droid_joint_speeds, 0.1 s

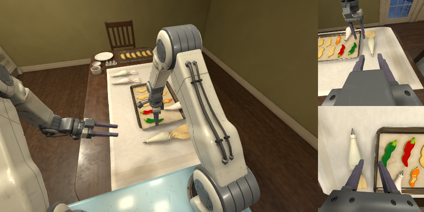R joints -6 46 106 -1 28 101, 707 -139 108, 0 0 -100, 100 -8 0, 42. L joints 16 49 116 66 66 -164, 643 78 185, -2 -87 -50, -100 2 0, 38. Torso joints 738. Camera 237 -22 731, 67 -19 -72, -28 -96 0

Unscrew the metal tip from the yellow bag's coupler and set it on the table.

[-0.39, 0.10, 0.44, 0.01, -0.52, 0.26, 0.48, 0.00, 0.00, 0.00, 0.00, 0.00, 0.00, 0.53, 0.000]
